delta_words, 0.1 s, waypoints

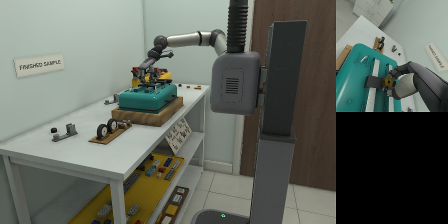R -105 227 1175, 1 100 1, -81 2 -59, 17, tips 12 24 104, 21 54 106, 5 53 105, -9 36 47. Base. Camera 1153, 0 31 95, 100 1 0

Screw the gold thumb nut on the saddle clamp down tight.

R up 1 near 2 cw 32 tipleft 1 close 15t504520494i497487496m499492497r500500500 B500500500
